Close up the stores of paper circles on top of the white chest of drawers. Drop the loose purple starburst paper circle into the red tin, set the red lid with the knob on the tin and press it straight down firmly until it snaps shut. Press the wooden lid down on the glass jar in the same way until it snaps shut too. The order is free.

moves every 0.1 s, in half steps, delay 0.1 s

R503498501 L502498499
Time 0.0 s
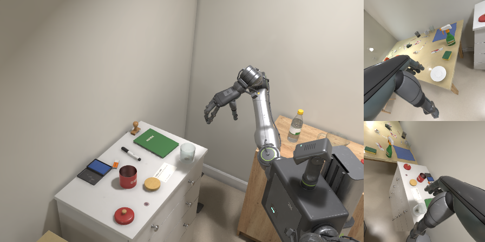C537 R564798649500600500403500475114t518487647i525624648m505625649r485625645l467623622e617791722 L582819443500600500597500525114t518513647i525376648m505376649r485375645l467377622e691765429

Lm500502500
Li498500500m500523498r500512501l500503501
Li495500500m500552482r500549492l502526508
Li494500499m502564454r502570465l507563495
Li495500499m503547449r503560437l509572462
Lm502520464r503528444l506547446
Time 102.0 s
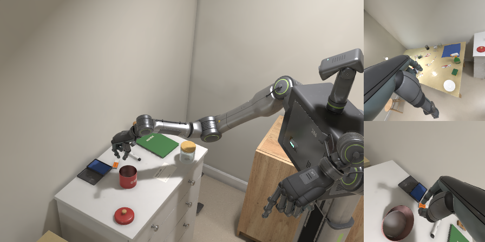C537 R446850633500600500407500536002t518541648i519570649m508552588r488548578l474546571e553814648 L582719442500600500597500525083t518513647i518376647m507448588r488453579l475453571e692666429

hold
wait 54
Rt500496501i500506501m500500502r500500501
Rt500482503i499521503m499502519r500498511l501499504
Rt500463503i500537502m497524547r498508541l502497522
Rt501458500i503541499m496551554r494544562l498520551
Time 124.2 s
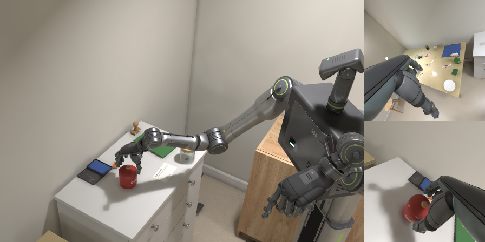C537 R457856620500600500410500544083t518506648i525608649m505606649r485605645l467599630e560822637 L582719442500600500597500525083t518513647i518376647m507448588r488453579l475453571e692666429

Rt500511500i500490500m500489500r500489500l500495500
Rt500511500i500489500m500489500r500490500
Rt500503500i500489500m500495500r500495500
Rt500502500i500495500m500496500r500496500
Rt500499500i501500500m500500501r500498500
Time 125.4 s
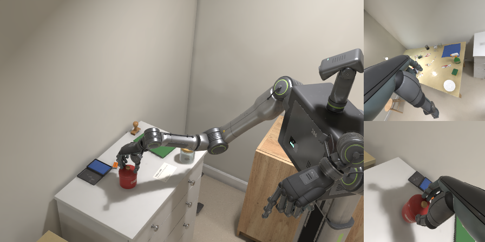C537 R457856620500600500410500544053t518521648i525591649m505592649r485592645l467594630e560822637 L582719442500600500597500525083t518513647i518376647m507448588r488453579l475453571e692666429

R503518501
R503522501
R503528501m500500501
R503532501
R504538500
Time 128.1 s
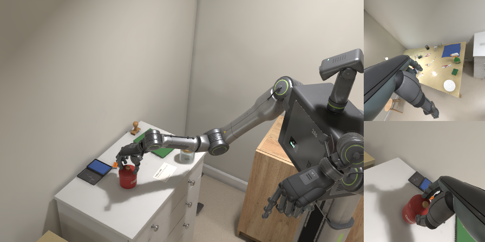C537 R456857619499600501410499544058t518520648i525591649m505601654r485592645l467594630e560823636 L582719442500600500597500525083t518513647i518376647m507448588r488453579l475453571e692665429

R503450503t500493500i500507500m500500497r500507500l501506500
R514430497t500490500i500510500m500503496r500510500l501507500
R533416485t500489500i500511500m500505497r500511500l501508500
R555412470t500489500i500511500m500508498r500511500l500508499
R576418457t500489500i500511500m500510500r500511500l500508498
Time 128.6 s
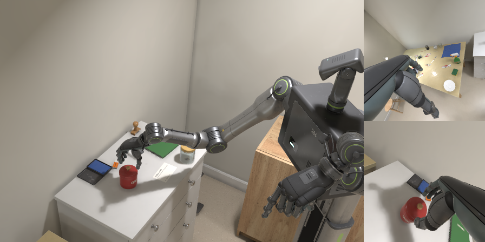C537 R460844618499600500410499544076t518509648i525603649m505603649r485604645l468604630e559821637 L582719442500600500597500525083t518513647i518376647m507448588r488453579l475453571e692666429

R586430451t500488500i500510500m500511500r500511500l500510496
R585442453t500488500i500510500m500511500r500511500l500511496
R574452458t500489500i500510500m500511500r500510500l499510496
R557462469t500491499i500508499m500510500r500509500l499508496
R539474480i500505499
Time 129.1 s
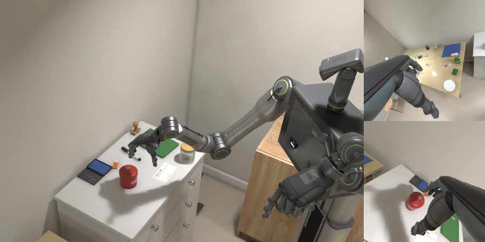C537 R477829608499600500410499544112t518491648i525621649m505620649r485621645l467620624e563826628 L582719442500600500597500525083t518513647i518376647m507448588r488453579l475453571e692665429

R522486489l500503498
hold
hold
hold
hold
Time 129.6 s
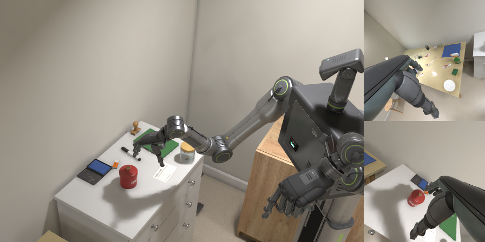C537 R480827605500600500410500544114t518487647i525624648m505625649r485625645l467619624e563826626 L582719442500600500597500525083t518513647i518376647m507448588r488453579l475453571e692665429

hold
hold
hold
hold
hold
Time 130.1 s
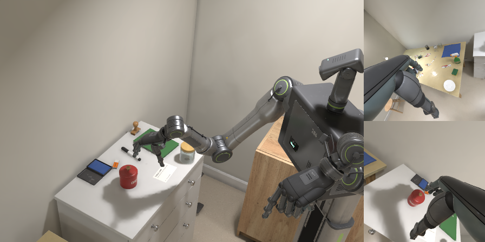C537 R480827605500600500410500544114t518487647i525624648m505625649r485625645l467619624e563826626 L582719442500600500597500525083t518513647i518376647m507448588r488453579l475453571e692665429

hold
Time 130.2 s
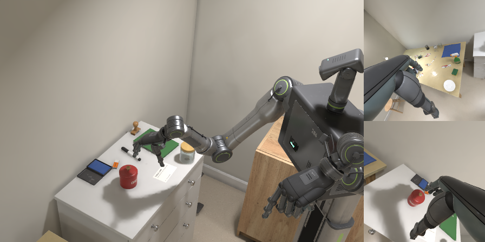C537 R480827605500600500410500544114t518487647i525624648m505625649r485625645l467619624e563826626 L582719442500600500597500525083t518513647i518376647m507448588r488453579l475453571e692665429

hold
hold
hold
hold
hold
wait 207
done
